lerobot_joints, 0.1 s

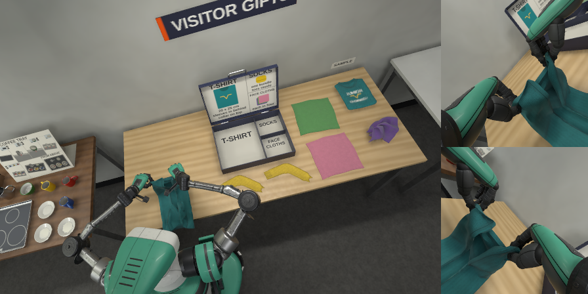R joints 129 54 -105 120 66 -50 55, 558 -80 975, 23 12 -97, 87 41 26, 0, tips 16 38 125, 23 52 126, 6 52 127, -13 47 122, -28 49 109. L joints 103 53 -77 120 60 -62 47, 554 69 974, 23 -12 -97, -86 43 -26, 1, tips 15 -37 125, 21 -52 126, 4 -53 127, -13 -47 122, -27 -49 109. Torso joints 160. Base. Camera -61 -421 2270, 48 4 -87, -21 -97 -16
{"right_j1.pos": 128.5, "right_j2.pos": 54.2, "right_j3.pos": -105.1, "right_j4.pos": 120.1, "right_j5.pos": 65.5, "right_j6.pos": -49.6, "right_j7.pos": 54.6, "right_grip.pos": 0, "right_thumb_x.pos": 15.8, "right_thumb_y.pos": 37.7, "right_thumb_z.pos": 124.9, "right_index_x.pos": 22.6, "right_index_y.pos": 52.4, "right_index_z.pos": 126.3, "right_middle_x.pos": 5.5, "right_middle_y.pos": 52.1, "right_middle_z.pos": 126.8, "right_ring_x.pos": -12.8, "right_ring_y.pos": 47.0, "right_ring_z.pos": 121.8, "right_little_x.pos": -27.8, "right_little_y.pos": 49.1, "right_little_z.pos": 109.3, "left_j1.pos": 102.8, "left_j2.pos": 53.1, "left_j3.pos": -77.3, "left_j4.pos": 120.3, "left_j5.pos": 59.9, "left_j6.pos": -61.7, "left_j7.pos": 47.0, "left_grip.pos": 1, "left_thumb_x.pos": 14.8, "left_thumb_y.pos": -36.8, "left_thumb_z.pos": 125.1, "left_index_x.pos": 20.6, "left_index_y.pos": -52.2, "left_index_z.pos": 126.2, "left_middle_x.pos": 3.6, "left_middle_y.pos": -53.1, "left_middle_z.pos": 126.8, "left_ring_x.pos": -12.7, "left_ring_y.pos": -46.7, "left_ring_z.pos": 121.8, "left_little_x.pos": -27.5, "left_little_y.pos": -48.8, "left_little_z.pos": 108.7, "t1.pos": 159.9, "forward.pos": 0.0, "left.pos": 0.0, "turn_left.pos": 0.0}

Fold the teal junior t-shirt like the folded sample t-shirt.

{"right_j1.pos": 128.0, "right_j2.pos": 53.2, "right_j3.pos": -105.2, "right_j4.pos": 117.9, "right_j5.pos": 66.0, "right_j6.pos": -48.8, "right_j7.pos": 53.4, "right_grip.pos": 0, "right_thumb_x.pos": 19.2, "right_thumb_y.pos": 71.2, "right_thumb_z.pos": 108.4, "right_index_x.pos": 18.8, "right_index_y.pos": 32.3, "right_index_z.pos": 117.3, "right_middle_x.pos": 5.1, "right_middle_y.pos": 40.2, "right_middle_z.pos": 120.5, "right_ring_x.pos": -12.8, "right_ring_y.pos": 47.2, "right_ring_z.pos": 121.7, "right_little_x.pos": -27.6, "right_little_y.pos": 49.9, "right_little_z.pos": 109.3, "left_j1.pos": 102.6, "left_j2.pos": 52.2, "left_j3.pos": -77.3, "left_j4.pos": 118.2, "left_j5.pos": 60.0, "left_j6.pos": -61.1, "left_j7.pos": 45.9, "left_grip.pos": 0, "left_thumb_x.pos": 18.9, "left_thumb_y.pos": -71.3, "left_thumb_z.pos": 108.7, "left_index_x.pos": 19.1, "left_index_y.pos": -30.2, "left_index_z.pos": 116.2, "left_middle_x.pos": 4.8, "left_middle_y.pos": -41.1, "left_middle_z.pos": 120.6, "left_ring_x.pos": -12.7, "left_ring_y.pos": -46.6, "left_ring_z.pos": 121.8, "left_little_x.pos": -27.7, "left_little_y.pos": -49.3, "left_little_z.pos": 109.2, "t1.pos": 160.4, "forward.pos": -8.2, "left.pos": 0.0, "turn_left.pos": 0.0}
